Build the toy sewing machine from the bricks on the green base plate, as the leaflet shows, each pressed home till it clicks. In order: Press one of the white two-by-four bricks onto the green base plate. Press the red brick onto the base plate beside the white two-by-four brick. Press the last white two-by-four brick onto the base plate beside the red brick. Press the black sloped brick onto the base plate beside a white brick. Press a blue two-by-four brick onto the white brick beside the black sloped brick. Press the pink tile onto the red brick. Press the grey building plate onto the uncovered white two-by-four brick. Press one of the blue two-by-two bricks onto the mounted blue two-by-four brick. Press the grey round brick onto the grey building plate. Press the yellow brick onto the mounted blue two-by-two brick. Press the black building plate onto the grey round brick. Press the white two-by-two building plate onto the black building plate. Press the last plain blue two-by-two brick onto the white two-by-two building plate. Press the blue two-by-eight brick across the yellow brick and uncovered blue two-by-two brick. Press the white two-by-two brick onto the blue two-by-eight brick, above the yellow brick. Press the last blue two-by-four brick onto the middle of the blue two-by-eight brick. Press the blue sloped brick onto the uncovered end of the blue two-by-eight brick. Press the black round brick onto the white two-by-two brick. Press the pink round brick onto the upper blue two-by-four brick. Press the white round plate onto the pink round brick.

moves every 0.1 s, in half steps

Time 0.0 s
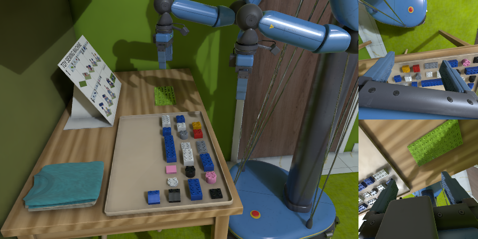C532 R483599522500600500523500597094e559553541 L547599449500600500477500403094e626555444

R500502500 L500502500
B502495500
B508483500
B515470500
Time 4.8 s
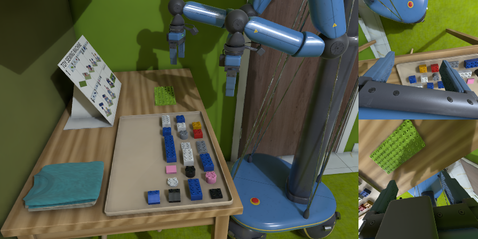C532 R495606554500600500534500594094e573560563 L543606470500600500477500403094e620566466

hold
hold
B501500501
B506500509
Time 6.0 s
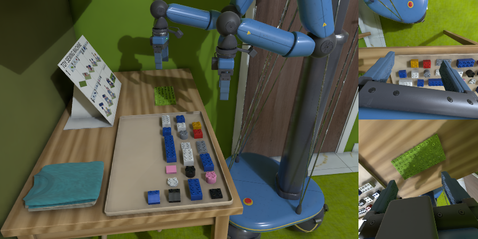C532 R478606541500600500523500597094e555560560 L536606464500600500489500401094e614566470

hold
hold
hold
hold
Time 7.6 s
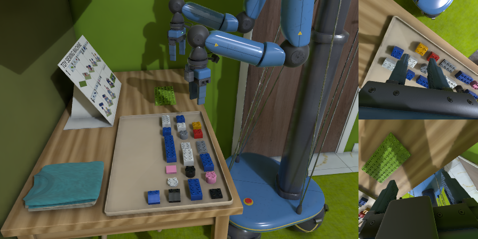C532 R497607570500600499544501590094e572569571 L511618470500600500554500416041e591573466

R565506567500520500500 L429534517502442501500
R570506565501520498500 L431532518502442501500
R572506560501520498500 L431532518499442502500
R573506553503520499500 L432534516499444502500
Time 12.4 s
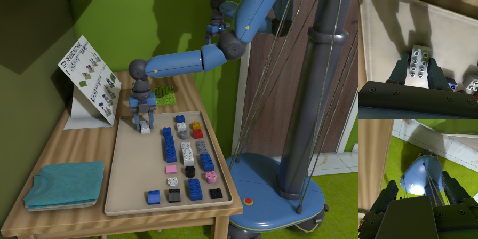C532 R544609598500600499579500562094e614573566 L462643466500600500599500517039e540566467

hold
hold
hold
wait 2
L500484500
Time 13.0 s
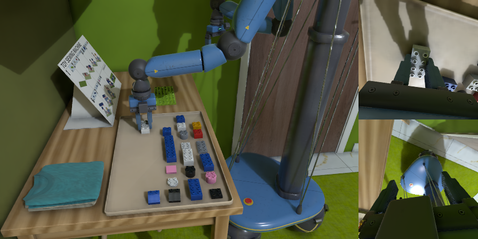C532 R544609598500600499579500562094e614573566 L463642466500600500599500517031e540566467

L500464504
L504450517
L507446534
L511462559
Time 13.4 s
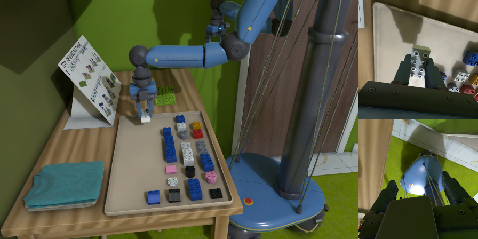C532 R544609598500600499579500562094e614573566 L463631472500600500599500517031e543567468

L515486585500502500500
L517504597
L518510599500502500500
L518512599
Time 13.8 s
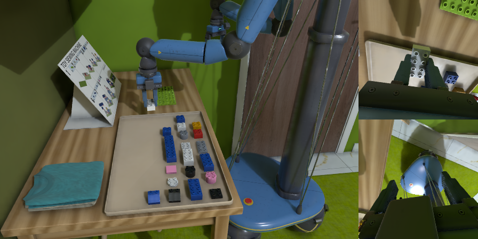C532 R544609598500600499579500562094e614573566 L467632493500600499599500516031e545568474

L519512598503502499500
L517510597503504499500
L519510598
L518512599500502500500
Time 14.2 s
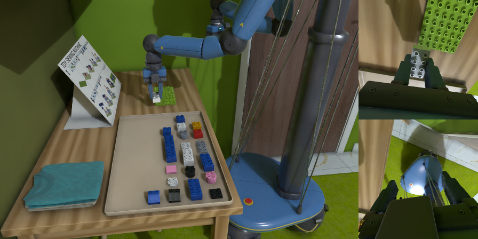C532 R544609598500600499579500562094e614573566 L471634514500600499599500514031e544566481

L516512599502502501500
L519510598502502501500
L519510598502502501500
L518510595500504500500
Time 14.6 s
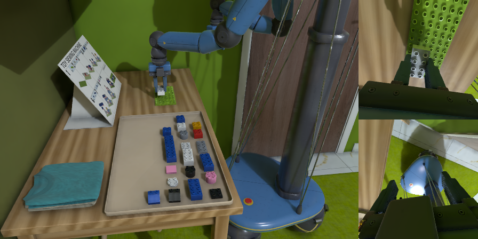C532 R544609598500600499579500562094e614573566 L475636536500600500599500512031e540563491

L516510590
L513512575
L510512557502502501500
L506514535
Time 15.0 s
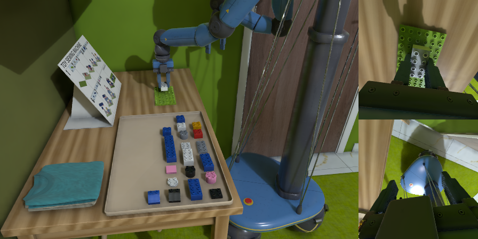C532 R544609598500600499579500562094e614573566 L478638551500600499599500510031e536557501

L503514519
hold
R500502500
hold
hold
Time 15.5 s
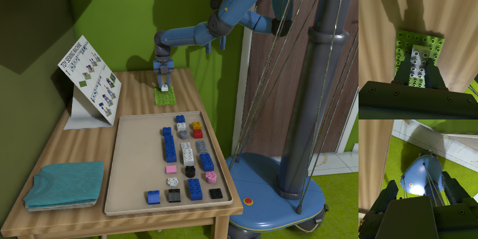C532 R544609598500600499579500562094e614573566 L478639552500600500599500510031e535555503

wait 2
L499504502
hold
L497502501
hold
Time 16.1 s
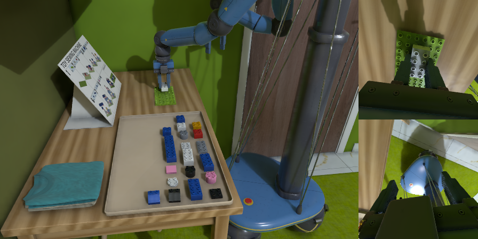C532 R544609598500600499579500562094e614573566 L478639552500600500599500510031e535555503

hold
L497506501
L497510503
L497510503
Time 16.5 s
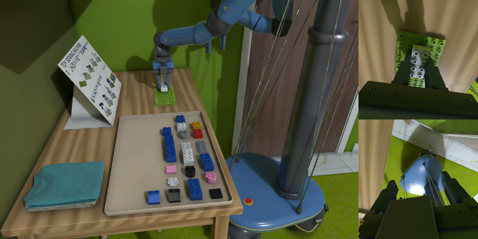C532 R544609598500600499579500562094e614573566 L477640553500600500599500510031e534554504

L499510502500502500500
L500510500
L500508500
L497512501
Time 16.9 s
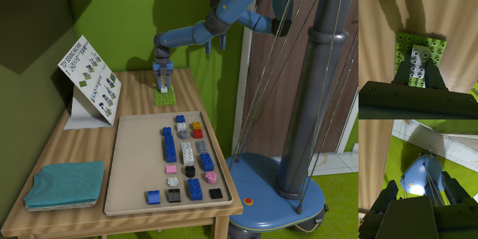C532 R544609598500600499579500562094e614573566 L477641553500600500600500509031e533553505

L499520502
L500528500
L501536498
L501534498
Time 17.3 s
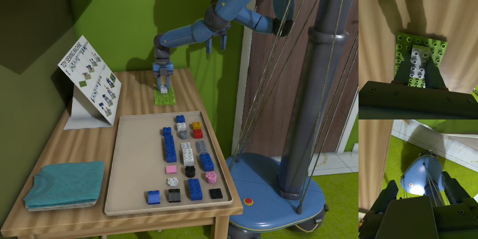C532 R545609598500600500579500562094e614572566 L477642553499600500600501509031e531550506

hold
hold
L501518498
L501506498500500500511
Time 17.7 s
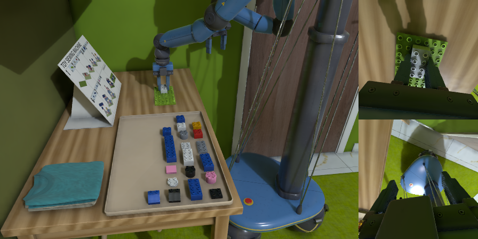C532 R545609598500600500579500562094e614573566 L477642553499600500600501509031e531551506

L503504499
hold
hold
hold
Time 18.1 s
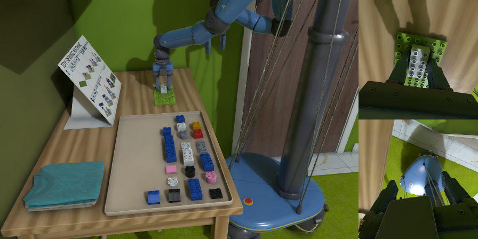C532 R544609598500600499579500562094e614573566 L477642553499600500600501509042e533553505

hold
hold
hold
hold
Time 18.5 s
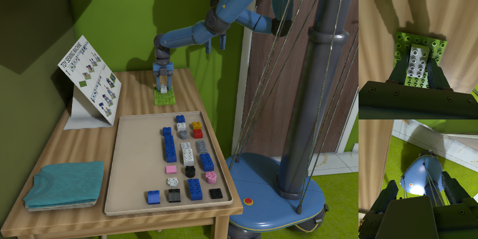C532 R544609598500600499579500562094e614573566 L477642553499600500600501509042e533553505

L500484500
L501468494500498500500
L509468469
L521476442
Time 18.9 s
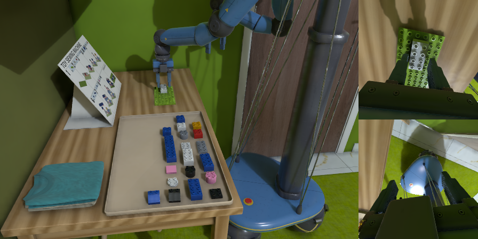C532 R544609598500600499579500562094e614573566 L478637550499600500599501510042e537557500

L529486419
L534494408
L534498401498498499500
L533498403
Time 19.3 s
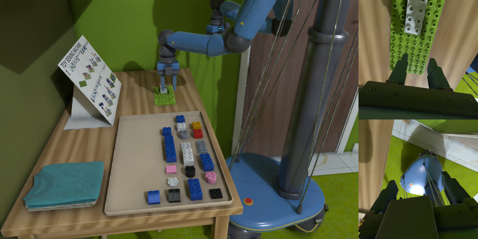C532 R544609598500600499579500562094e614573566 L485634531499600500599501511042e550568486

L535500404
L535500404
L533500403
L533498405500498500500
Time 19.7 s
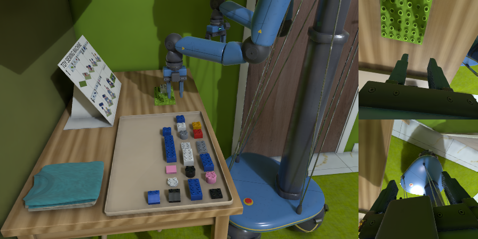C532 R544609598500600499579500562094e614573566 L492633510499600500599501511042e564572474

L533498405
L534498406
L534500406
L533500405
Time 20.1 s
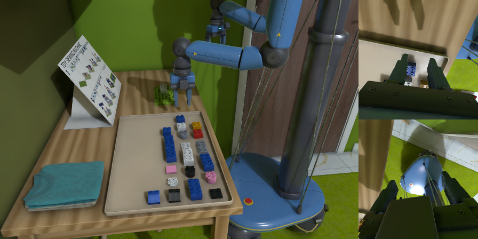C532 R544609598500600499579500562094e614573566 L500632489499600501599501512042e577574467

L533498405498498499500
L533498405
L533498405
L533500410
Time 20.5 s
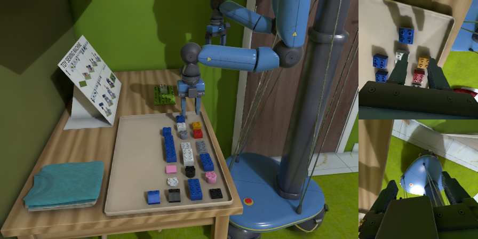C532 R544609598500600499579500562094e614573566 L507631468500600500599500513042e588573467

L527504422
L521508437
L514514458498498499500
L506516476
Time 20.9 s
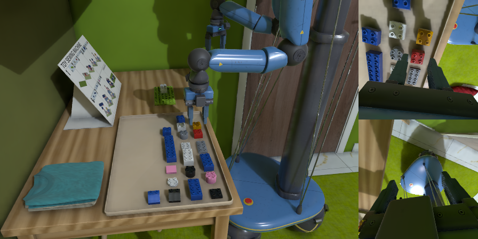C532 R544609598500600499579500562094e614573566 L513632455500600500599500513042e591573469

L502512490
hold
hold
hold
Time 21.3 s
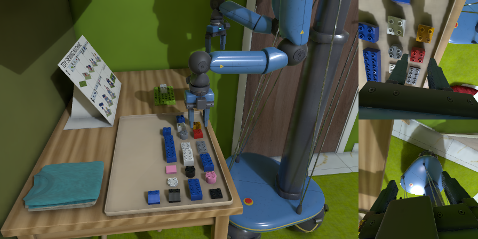C532 R544609598500600499579500562094e614573566 L513633454500600500599500514042e591572470

L496516498
L495532496500502500500
L497538497
L500538500
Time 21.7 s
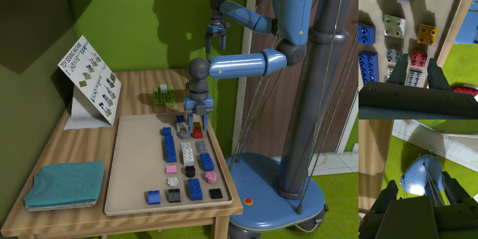C532 R544609598500600499579500562094e614573566 L512639453500600500599500513042e590573470

L500530500
L500520500
L500510500
hold
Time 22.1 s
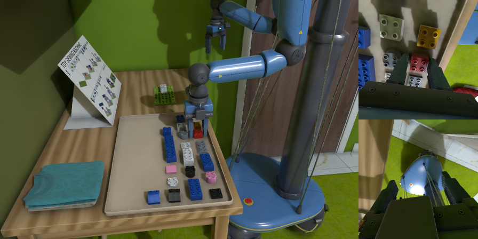C532 R544609598500600499579500562094e614573566 L512643453500600500599500513042e590573469

hold
L500502500500500500460
hold
hold
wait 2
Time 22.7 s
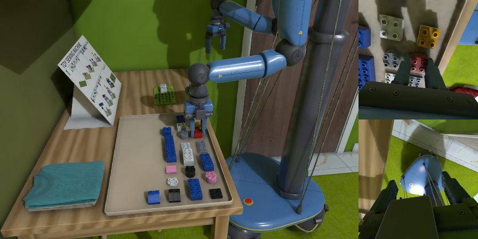C532 R544609598500600499579500562094e614573566 L512643453500600500599500513031e590573469

hold
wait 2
L500484500
L499464502
L495448517
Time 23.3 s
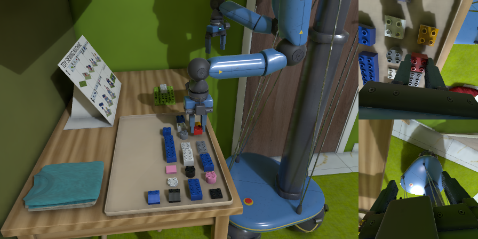C532 R544609598500600499579500562094e614573566 L512637454500600500599500513031e590573470

L487444536
L477460564500502500500
L465484590
L461500599
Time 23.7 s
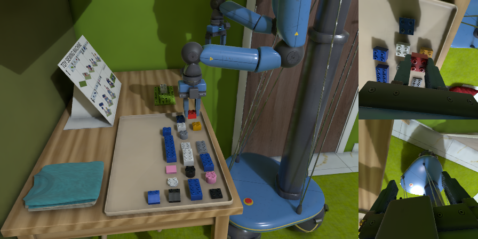C532 R544609598500600499579500562094e614573566 L506629469500600499599500512031e587573467

L461506601
L461508601
L460508602502502501500
L460508602
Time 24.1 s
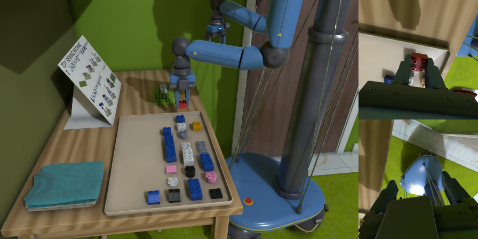C532 R544609598500600499579500562094e614573566 L498631491500600499599500511031e576574467

L461506601
L461506601
L461508601
L460508602503502499500
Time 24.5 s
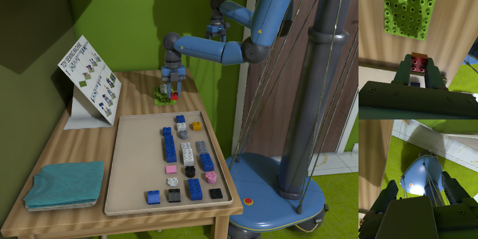C532 R544609598500600499579500562094e614573566 L489632513500600499599500511031e562572475

L461506601
L462506597
L465506591
L469508576
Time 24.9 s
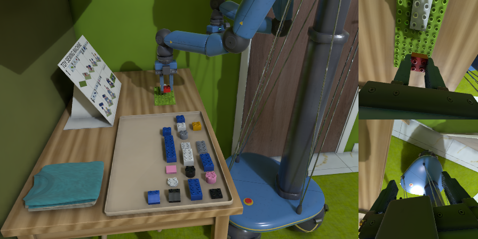C532 R544609598500600499579500562094e614573566 L481633534500600500599500510031e547566487

L476510559500502500500
L486512537
L494512519
L498510506
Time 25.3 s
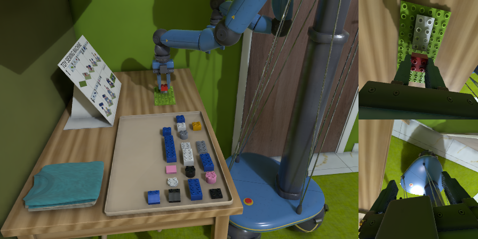C532 R544609598500600499579500562094e614573566 L478635541500600499600500509031e541562494

hold
hold
hold
L498504499
L497506501
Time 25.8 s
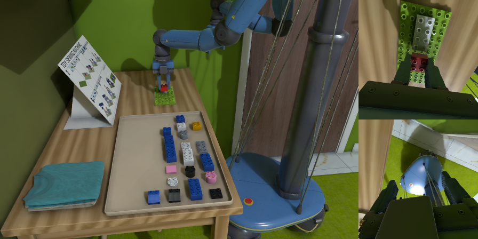C532 R544609598500600499579500562094e614573566 L478635541500600500600500509031e541561494

L497512501
L499518502
L499522502
L499520502
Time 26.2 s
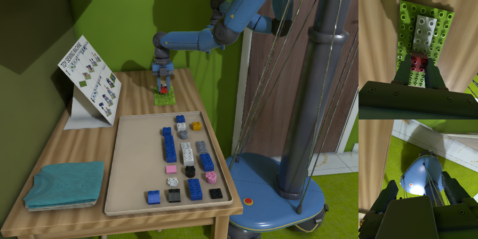C532 R544609598500600499579500562094e614573566 L478639541500600500600500509031e539561495

L499516502
L500512500
L500508500
L500508500
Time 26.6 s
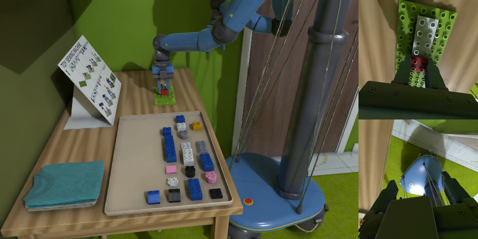C532 R544609598500600499579500562094e614573566 L478641541500600500600500509031e539560496

L500510500
L500514500
L500518500
L500520500
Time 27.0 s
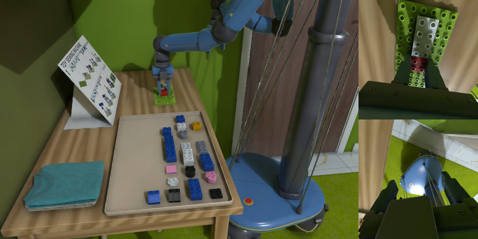C532 R544609598500600499579500562094e614573566 L478642541500600500600500509031e538560496

L500518500
hold
hold
L500510500
